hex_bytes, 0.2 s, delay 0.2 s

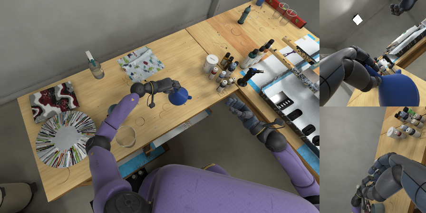R 319 566 259, -94 -20 28, 15 48 86, 34, tips 17 16 105, 26 65 106, 7 65 106. L 115 698 405, 59 78 21, -71 63 -30, 10, tips 18 -25 105, 26 -51 106, 7 -51 106. Camera 906, 5 91 40, 100 -5 0

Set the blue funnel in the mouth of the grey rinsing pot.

6FF9DD87487992888E96F8008008008008008008008008007DC69573D9347C0755FFF800800800800800800800800800
